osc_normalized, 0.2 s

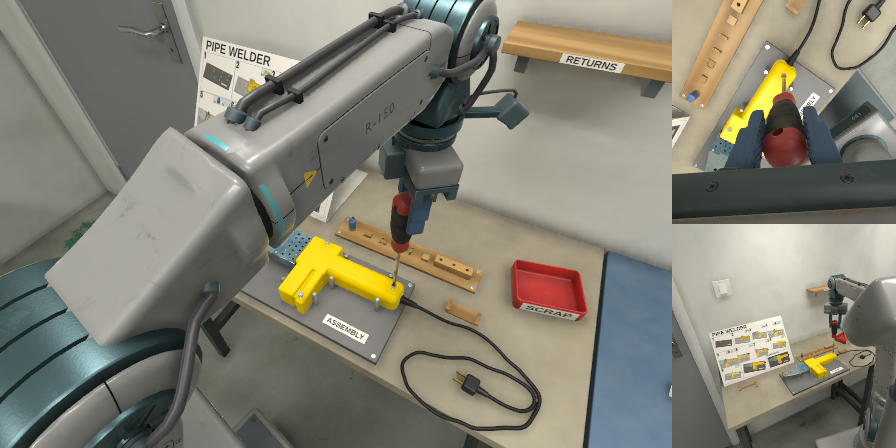R 494 -39 222, -1 0 -100, -63 -78 0, 33. Camera 192 -193 567, 49 46 -74, 67 -74 -3

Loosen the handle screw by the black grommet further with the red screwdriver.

[-0.003, 0.011, 0.044, 0.000, 0.010, 0.399, 0.57]
